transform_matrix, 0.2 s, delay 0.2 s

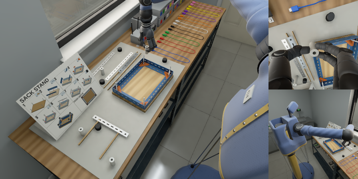R 678 -593 132, -6 4 -100, -86 50 8, 12, tips 0 -19 158, 15 14 160, -15 16 160. Base. Camera 369 443 987, 24 -59 -77, -94 -35 -2
matrix: -0.506 -0.860 -0.065 0.678 -0.862 0.504 0.041 -0.593 -0.003 0.077 -0.997 0.132; gripper: 0.012; thumb: 0.000 -0.019 0.158; index: 0.015 0.014 0.160; middle: -0.015 0.016 0.160
base: 0.000 0.000 0.000

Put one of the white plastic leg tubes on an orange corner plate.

matrix: -0.505 -0.860 -0.074 0.685 -0.863 0.503 0.042 -0.546 0.001 0.085 -0.996 0.168; gripper: 0.000; thumb: 0.000 -0.010 0.154; index: 0.015 0.007 0.157; middle: -0.015 0.007 0.156
